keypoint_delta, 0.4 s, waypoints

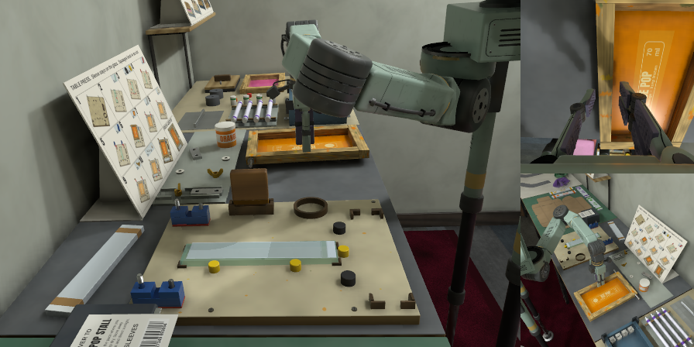R 83 391 1016, 0 100 0, 2 0 100, 40. Base. Camera 454, -3 42 91, 100 7 0

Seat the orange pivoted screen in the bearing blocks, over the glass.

R490524497499500500499500500 B500500500
